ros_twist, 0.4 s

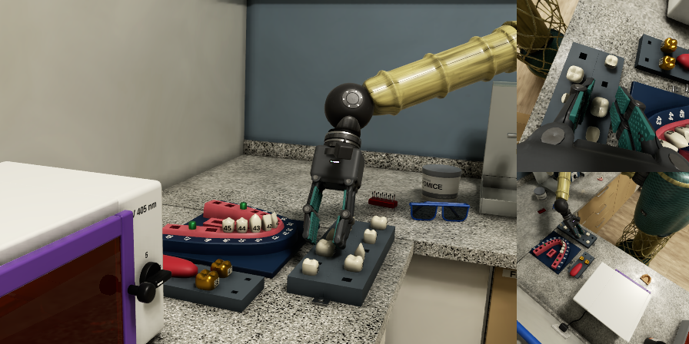R 652 -155 68, -19 47 -86, 93 37 0, 38. Base. Camera 117 578 380, 67 -71 -23, -72 -69 2

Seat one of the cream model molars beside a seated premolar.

twist: {linear: {x: 0.001, y: 0.001, z: -0.025}, angular: {x: 0.00, y: 0.00, z: 0.00}}
gripper: {position: 0.038}
cmd_vel: {linear: {x: 0.000, y: 0.000}, angular: {z: 0.000}}
